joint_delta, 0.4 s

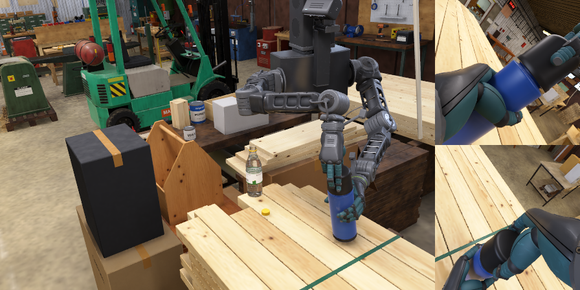R joints 95 32 -85 65 67 -86 72, 713 -241 1512, -8 18 -98, 78 -60 -17, 69, tips 15 3 125, 23 91 128, 6 84 125, -10 43 56. L joints 56 -9 -59 45 -144 8 -92, 701 -242 1401, 13 -97 -22, -99 -14 0, 51, tips 25 -20 123, 17 -94 125, 3 -78 126, -12 -84 122. Torso joints 759. Base. Camera 1625 -766 2090, -90 17 -40, 22 97 -8

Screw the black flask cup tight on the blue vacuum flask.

R528485443555447482553485t500532498i500494500m500482496r500501500 L504500498501501510500486t502475493i500513502m500506498r500504499 B500500500
